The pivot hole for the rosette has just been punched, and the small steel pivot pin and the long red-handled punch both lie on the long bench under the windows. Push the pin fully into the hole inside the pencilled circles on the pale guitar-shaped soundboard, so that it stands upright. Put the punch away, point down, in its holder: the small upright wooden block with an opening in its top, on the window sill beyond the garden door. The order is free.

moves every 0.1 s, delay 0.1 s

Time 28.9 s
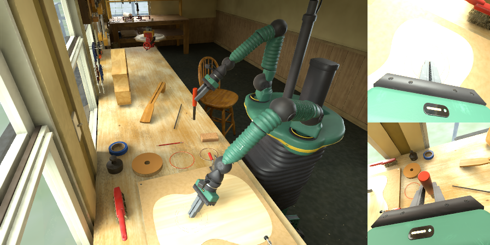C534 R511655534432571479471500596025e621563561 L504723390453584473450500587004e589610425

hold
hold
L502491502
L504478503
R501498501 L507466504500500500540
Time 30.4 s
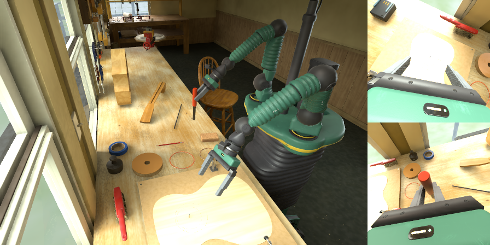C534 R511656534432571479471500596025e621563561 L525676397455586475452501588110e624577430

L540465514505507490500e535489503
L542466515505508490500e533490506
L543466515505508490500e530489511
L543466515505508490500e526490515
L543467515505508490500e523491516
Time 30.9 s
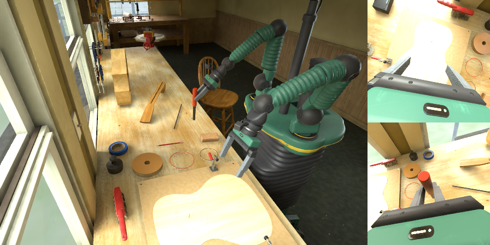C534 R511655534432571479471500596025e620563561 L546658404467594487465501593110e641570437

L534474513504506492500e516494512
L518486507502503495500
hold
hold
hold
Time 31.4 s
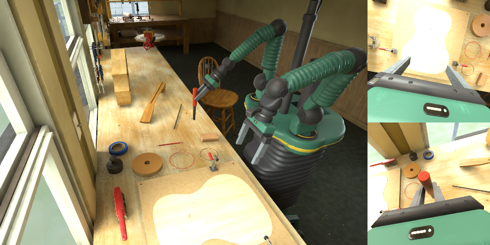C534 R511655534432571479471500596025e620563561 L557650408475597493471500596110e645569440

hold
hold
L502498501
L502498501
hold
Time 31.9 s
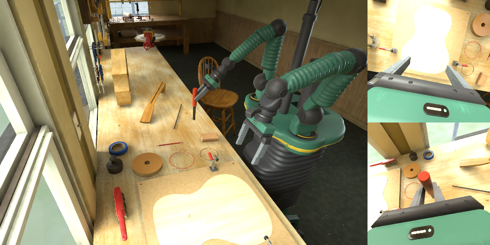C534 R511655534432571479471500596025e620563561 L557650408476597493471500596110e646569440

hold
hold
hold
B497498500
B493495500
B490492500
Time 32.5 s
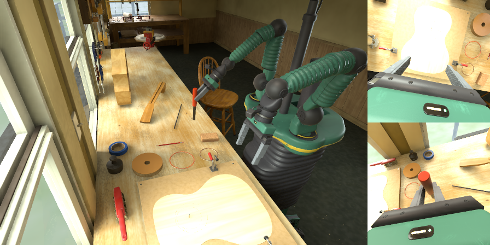C534 R511656535432571480471499596025e622563563 L558650409476597493471500596110e647569442

B487489500
B484487500
B481485500
B477482500
B474479500
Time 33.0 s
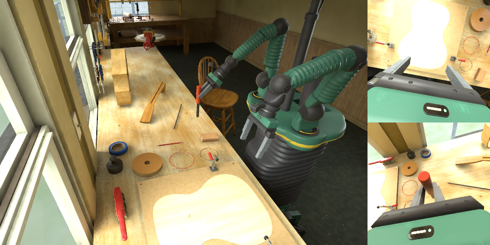C534 R518656545432571480471500596025e629563573 L565650419476597493471500596110e654569452

B472477500
B469475500
B465473500
B463471500
B461469500
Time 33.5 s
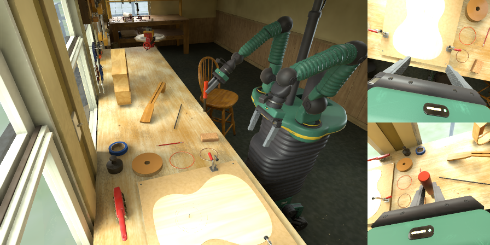C534 R532655564432571480471500596025e642563592 L578650438476597493471500596110e667569471

B458467500
B456465500
B454463500
B452461500
B450460500
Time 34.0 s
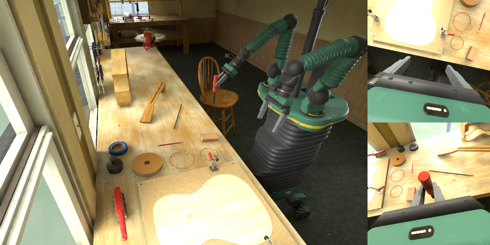C534 R550655591432571480471500596025e660563618 L596650465476597493471500596110e685569497

B448459499
B447458499
B446457500
L501498501 B445456500
B444455500
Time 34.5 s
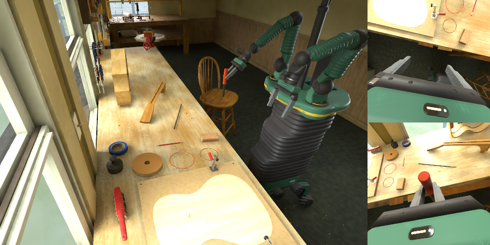C534 R572655622432571480471500596025e681563649 L618650496476597493471500596110e706569528

B443455500
B442455500
B442454500
B443454500
B443454500
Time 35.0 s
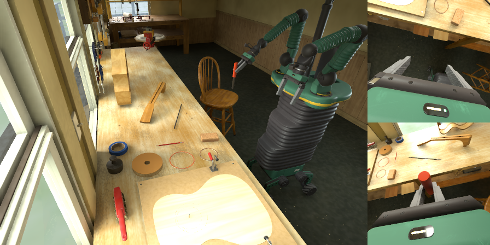C534 R595655656432571480471500596025e705563683 L641650530476597493471500596110e730569562

B442454500
B442454500
B444455500
B445456500
B445457500
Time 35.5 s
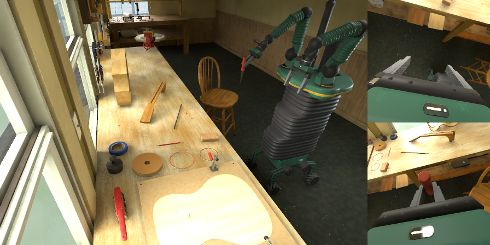C534 R618655690432570480471500596025e728563716 L664650563476597493471500596110e753569595

B446457500
B448458500
B450460500
B451461499
B453462499
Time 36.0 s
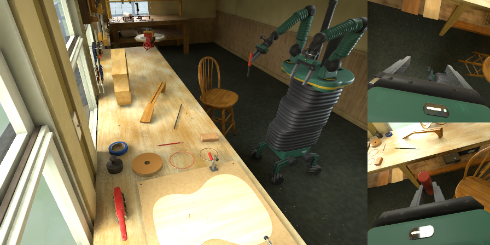C534 R639655720432571480471500596025e749563746 L685650594476597493471500596110e774569625

B455464500
B457466500
B459468500
B462470500
B465472500
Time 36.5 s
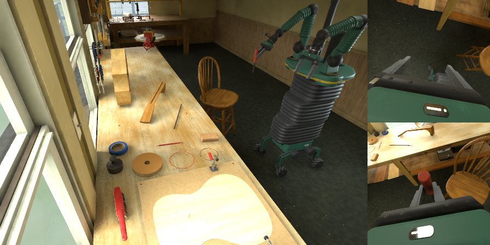C534 R656655745432571480471500596025e766563771 L702650618476597493471500596110e791569650

B468474500
B470476500
B473479500
B476481500
B479483500
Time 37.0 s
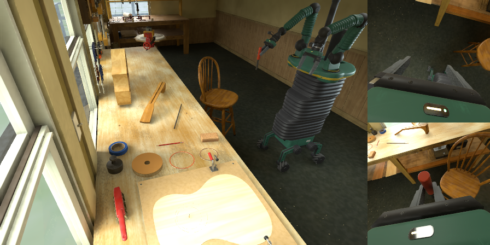C534 R668655762432571480471500596025e777563788 L714650635476597493471500596110e802569667

B482486500
B486489500
B489491500
B492494500
B495496500
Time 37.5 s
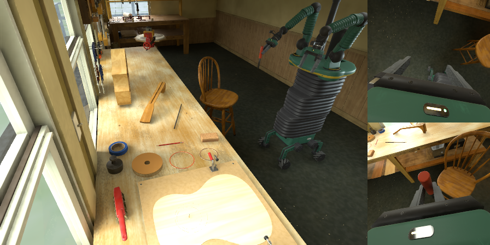C534 R673655770432571479471500596025e783563796 L719650643476597493471500596110e808569675

hold
hold
hold
hold
hold
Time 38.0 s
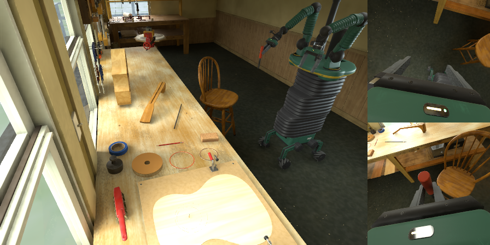C534 R673656770432571480471500596025e783563796 L719650643476597493471500596110e808569675

hold
hold
hold
hold
B500499500
B500496500
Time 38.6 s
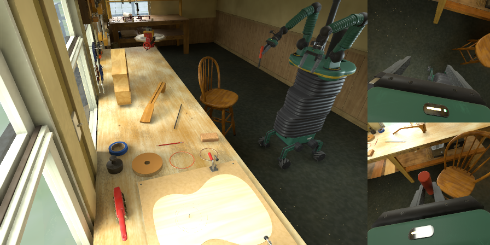C534 R673655770432571480471500596025e783563796 L719650643476597493471500596110e808569675

B500493500
B500490500
B499486500
B499482500
B499479500
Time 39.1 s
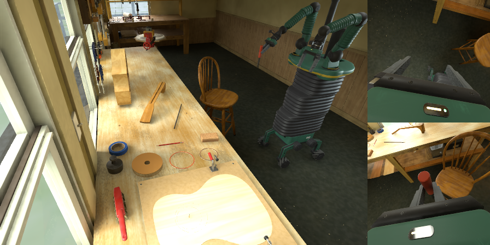C534 R672655775432571480471500596025e782563803 L718650649476597493471500596110e806569682

B500476500
B500473500
B499470500
B499467500
B499464500
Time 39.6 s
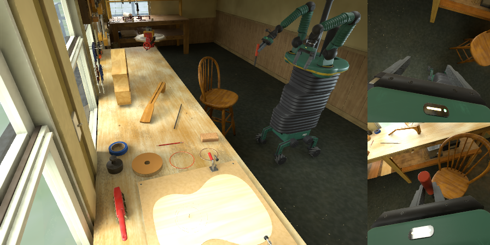C534 R668655791432571480471500596025e777563818 L714650664476597493471500596110e802569697

B499461500
B498458500
B498456500
B499453500
B499450500
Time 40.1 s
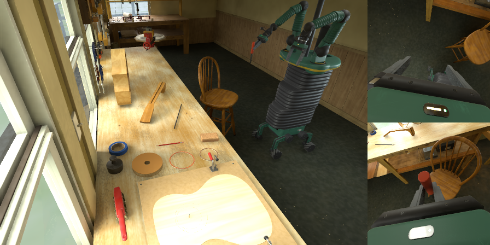C534 R662655814432571480471500596025e771563841 L708650688476597493472500596110e796569720

B499447501
B498445501
B498443500
B498441500
B499439500
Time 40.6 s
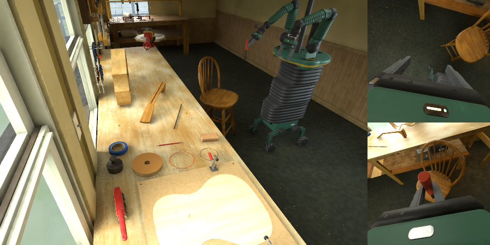C534 R654655844432571480471500596025e763563871 L700650718476597493471500596110e788569750

B498437500
B498435500
B498433500
B498432500
B498431500
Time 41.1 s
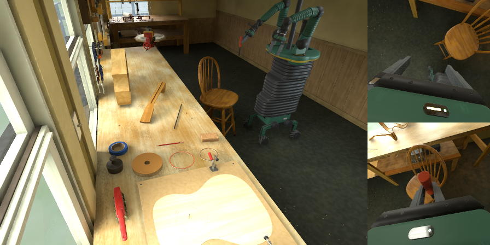C534 R644655879432571480471500596025e754563906 L690650753476597493471500596110e779569785

B498430500
B498428500
B498427500
B498427500
B498426500
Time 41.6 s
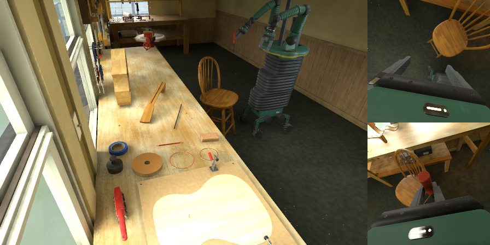C534 R635655914432571480471500596025e745563937 L681650787476597493471500596110e770569816

B498425500
B498425501
B498426501
B498425500
B498425500
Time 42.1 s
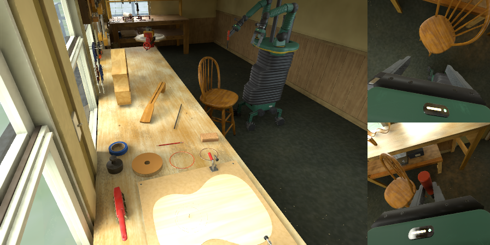C534 R623655958432571480471500596025e732563985 L669650832476597493471500596110e758569864

B498426500
B498426500
B497426500
B497427500
B498428500
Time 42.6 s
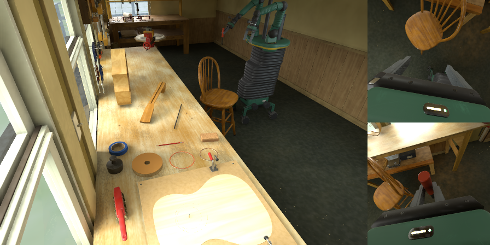C534 R612656998432571479471500596025e722563999 L658650872476597493471500596110e747569904

B498429500
B498431500
B498432500
B498433500
B498435500
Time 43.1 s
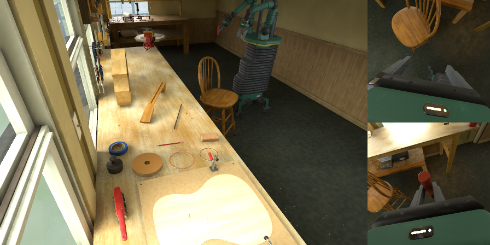C534 R603656999432571479471500596025e713563999 L649650905476597493471500596110e739569934

B499437500
B499438500
B498440501
B498442501
B499445500
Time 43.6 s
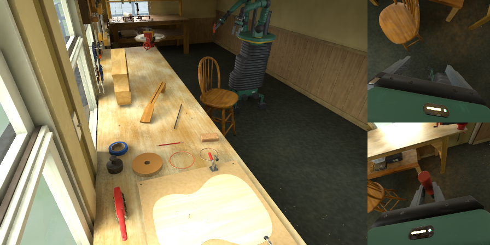C534 R593656999432571479471500596025e702563999 L639650942476597493471500596110e728569974

B499447500
B498450500
B498452500
B499455500
B499457500
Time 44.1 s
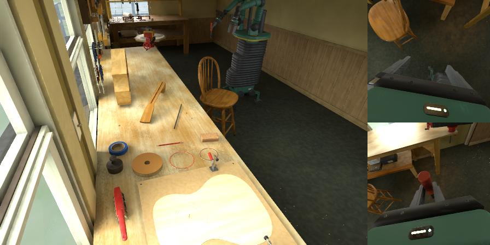C534 R586656999432571479471500596025e697563999 L633650966476597493471500596110e722569996

B499460500
B499463500
B499466500
B499469500
B499473500
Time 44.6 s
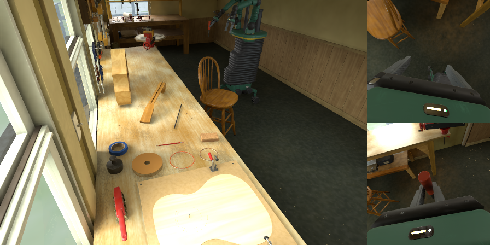C534 R580656999432571479471500596025e691563999 L627650987476597493471500596110e716569999

B499476500
B499479500
B500482500
B500485500
B500488500
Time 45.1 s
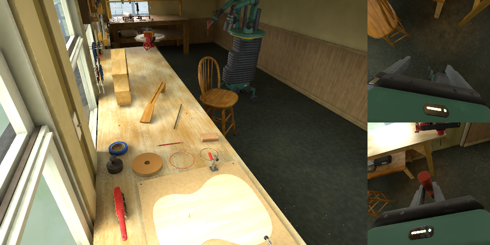C534 R577656999432571479471500596025e687563999 L624650998476597493471500596110e713569999

B500492500
B500496500
hold
hold
hold
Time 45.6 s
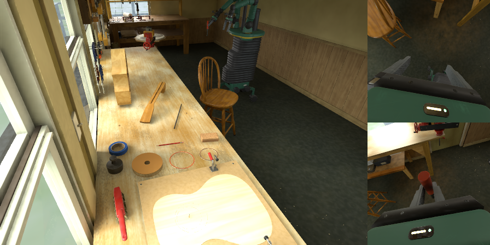C534 R576656999432571479471500596025e686563999 L623650999476597493471500596110e712569999

hold
hold
hold
hold
B500498500
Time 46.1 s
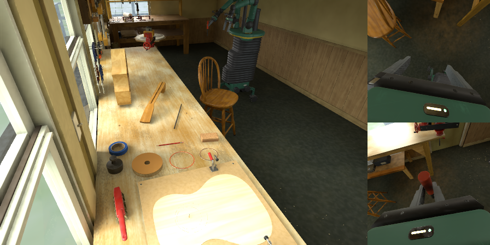C534 R577656999432571479471500596025e686563999 L623650999476597493471500596110e712569999

B500494500
B501491500
B501488500
B501484500
B501480500
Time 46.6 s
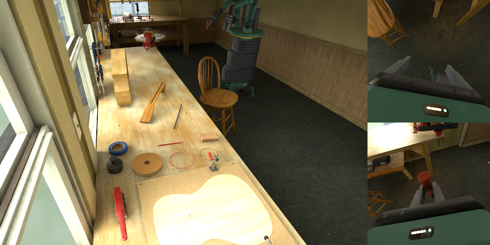C534 R575655999432571480471500596025e685563999 L622650999476597493471500596110e710569999

B501477500
B501474500
B501471500
B501468499
B502465499
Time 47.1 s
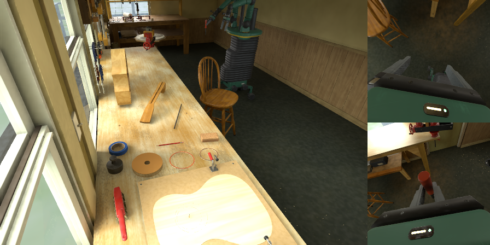C534 R570655999432571479471500596025e680563999 L617650999476597493471500596110e706569999

B502461500
B502458500
B502456500
B503453500
B503450500
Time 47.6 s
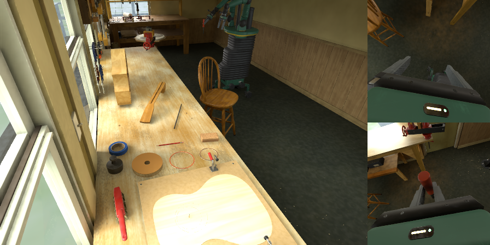C534 R562655999432571480471500596025e671563999 L608650999476597493471500596110e696569999

B502448499
B502445499
B503443500
B503441500
B503439499
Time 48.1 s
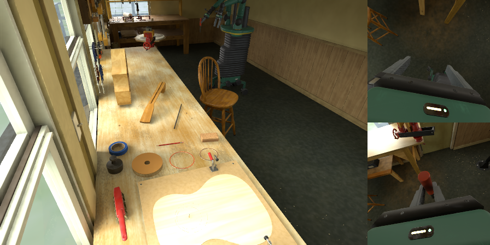C534 R551655999432571480471500596025e661563999 L598650999476597493471500596110e686569999

B503437499
B503435500
B504433500
B504432499
B503431499
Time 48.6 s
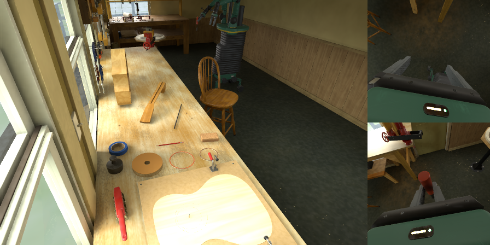C534 R539655999432571480471500596025e649563999 L585650999476597493472500596110e673569999

B503429500
B504428500
B504427499
B503427499
B503426500
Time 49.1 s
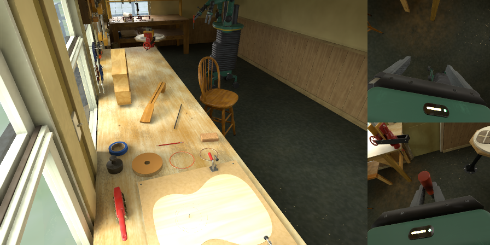C534 R526655999432571480471500596025e636563999 L571650999476597493472500596110e660569999

B504425500
B504425499
B504426499
B504426500
B504425500
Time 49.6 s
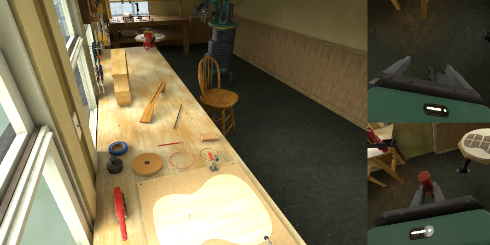C534 R513655999432571480472500596025e625563999 L559650999476597493472500596110e649569999

B503426499
B503427499
B504427500
B504427500
B503429499
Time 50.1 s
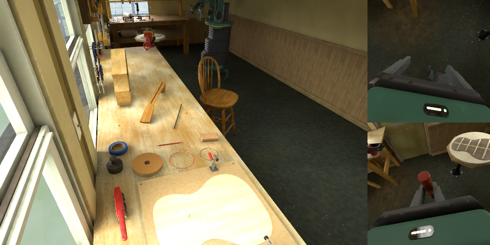C534 R499655999432571480472500596025e609563999 L544650999476597493472500596110e633569999

B503431499
B504432500
B504433500
B503434499
B503436499
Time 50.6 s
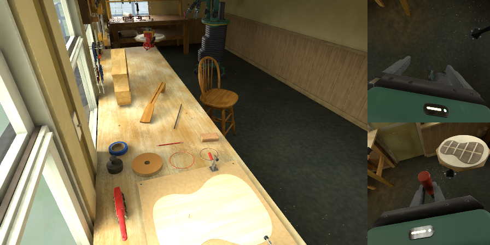C534 R487655999432571480472500596025e599563999 L532650999476597493472500596110e622569999

B503438500
B503441500
B503443500
B503445499
B502447499
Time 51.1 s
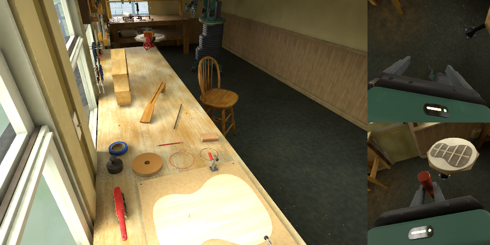C534 R475656999432571480472500596025e586563999 L520650999476597493472500596110e609569999

B502449500
B502452500
B502455500
B502458500
B502461500
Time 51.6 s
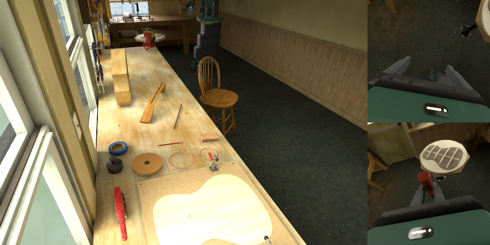C534 R468656999432571480472500596025e579563999 L512650999476597493473500596110e602569999

B502464499
B502467499
B502470500
B501473500
B501476500
